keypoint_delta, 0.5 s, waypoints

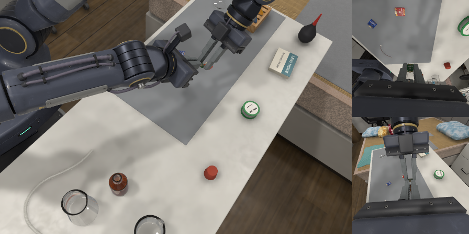R 105 566 450, 63 58 52, 63 0 -78, 4. L 140 595 480, -44 82 -36, 63 0 -77, 17. Camera 1517, 9 88 46, 99 -10 0

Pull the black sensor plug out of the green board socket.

R477577542531505454516505456 L474534468530532566566535549
